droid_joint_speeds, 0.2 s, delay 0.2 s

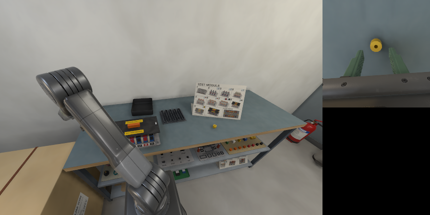R joints -46 49 74 0 57 -35, 501 362 67, 0 0 -100, 99 -16 0, 48. Torso joints 530. Base. Head -11 38. Camera -83 -13 684, 77 -15 -62, -19 -98 0

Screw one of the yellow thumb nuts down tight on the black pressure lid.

[0.00, 0.00, 0.00, 0.00, 0.00, 0.00, 0.57, 0.000, 0.000, 0.000, 0.00, 0.00, 0.00]
